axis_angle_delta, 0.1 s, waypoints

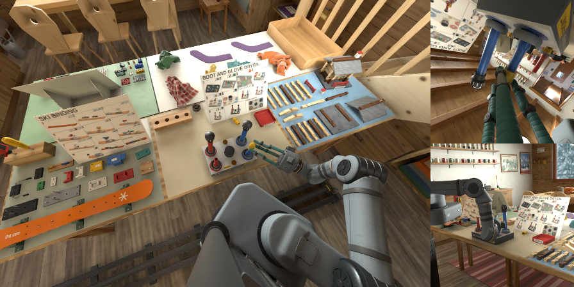R 353 229 162, -12 99 0, -41 -5 -91, 38. Base. Camera -11 204 829, 35 25 -90, 58 -81 0

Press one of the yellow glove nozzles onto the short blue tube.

position: 0.0 0.0 -0.1; rotation: -0.85 -0.51 0.09 0.4; gripper: 5.4
base: 0.0 0.0 0.0
